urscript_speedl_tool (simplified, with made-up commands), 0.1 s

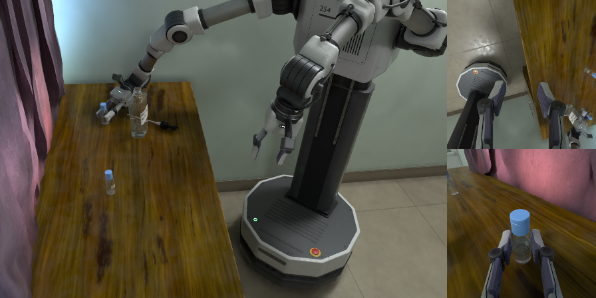R -385 867 1276, -45 26 -86, -89 0 46, 27. L 148 576 728, -15 98 9, -98 -16 7, 50. Camera 906, 5 61 79, 100 -8 0

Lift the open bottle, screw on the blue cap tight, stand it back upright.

right: speedl(in_tool([-0.010, -0.007, 0.004, 0.00, 0.00, 0.00]), a=5)
right: rq_move(198)
left: speedl(in_tool([0.000, 0.000, 0.000, 0.00, 0.00, 0.00]), a=5)
left: rq_move(122)
